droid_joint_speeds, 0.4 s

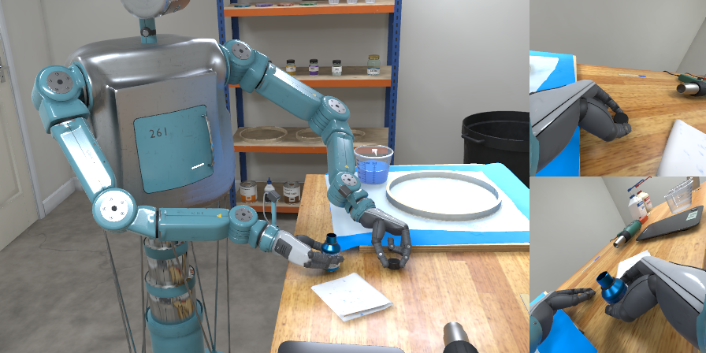R joints 39 -1 -70 68 -35 -34 157, 532 158 38, 35 88 -33, 91 -40 -8, 16, tips 11 22 124, 17 60 125, 6 46 60. L joints 47 46 -73 85 -11 -39 152, 611 262 19, 60 -52 -61, -67 -74 -2, 11, tips 16 -28 124, 16 -63 125, 7 -44 63. Torso joints 396. Camera 1312 -589 660, -75 54 -37, 60 80 -4

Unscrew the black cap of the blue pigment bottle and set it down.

[0.00, 0.00, 0.00, -0.01, -0.01, 0.01, 0.01, 0.98, 0.000, 0.000, 0.000, 0.000, 0.000, 0.000, 0.000, 0.000, 0.000, -0.14, -0.08, 0.18, -0.10, -0.06, 0.07, -0.08, 1.00, 0.000, 0.000, 0.000, 0.000, 0.000, 0.000, 0.000, 0.000, 0.000, 0.001]
